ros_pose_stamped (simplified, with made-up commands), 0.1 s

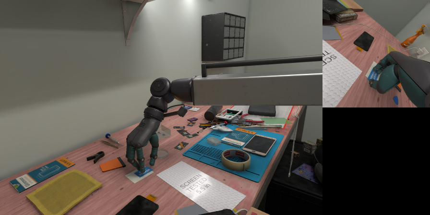R 778 382 772, -5 1 -100, 8 100 0, 25, tips 15 28 122, 21 68 123, 4 68 123, -12 67 120, -28 70 108. Camera 403 728 1098, 63 -72 -29, -76 -65 -5
pose: {position: {x: 0.7779, y: 0.3824, z: 0.7725}, orientation: {x: -0.039, y: -0.999, z: -0.003, w: 0.027}}
gripper: {position: 0.0250}
thumb: {thumb_x: 0.0153, thumb_y: 0.0279, thumb_z: 0.1222}
index: {index_x: 0.0209, index_y: 0.0680, index_z: 0.1235}
middle: {middle_x: 0.0039, middle_y: 0.0679, middle_z: 0.1226}
ring: {ring_x: -0.0122, ring_y: 0.0669, ring_z: 0.1197}
little: {little_x: -0.0280, little_y: 0.0697, little_z: 0.1080}

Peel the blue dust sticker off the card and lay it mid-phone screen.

pose: {position: {x: 0.7768, y: 0.3830, z: 0.7711}, orientation: {x: -0.063, y: -0.998, z: -0.010, w: 0.025}}
gripper: {position: 0.0339}
thumb: {thumb_x: 0.0154, thumb_y: 0.0235, thumb_z: 0.1222}
index: {index_x: 0.0209, index_y: 0.0727, index_z: 0.1231}
middle: {middle_x: 0.0039, middle_y: 0.0725, middle_z: 0.1226}
ring: {ring_x: -0.0122, ring_y: 0.0729, ring_z: 0.1197}
little: {little_x: -0.0272, little_y: 0.0743, little_z: 0.1072}
